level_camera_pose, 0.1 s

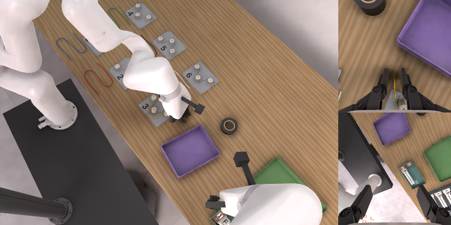R 163 715 65, -15 98 13, 99 14 8, 89. L 68 979 396, 34 92 -19, -49 0 -87, 26. Camera 1808, 1 92 38, 100 -2 0
R541679266485598513599514508089 L517745349534592481451500413026

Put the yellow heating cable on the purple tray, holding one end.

L517745349534592481451500413000
